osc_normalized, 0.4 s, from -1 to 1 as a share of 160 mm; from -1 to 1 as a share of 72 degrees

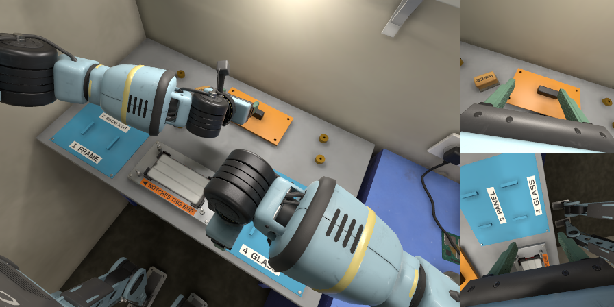R 290 -127 111, -1 -2 -100, -100 0 1, 82. L 585 22 88, 78 4 -62, 7 -100 3, 86. Base. Camera 183 -156 624, 42 19 -89, 50 -87 4

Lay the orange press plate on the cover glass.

[-0.017, -0.058, 0.020, -0.004, -0.002, 0.000, -0.48, -0.015, -0.230, -0.024, 0.012, -0.040, -0.074, -0.56, 0.000, 0.000, 0.000]
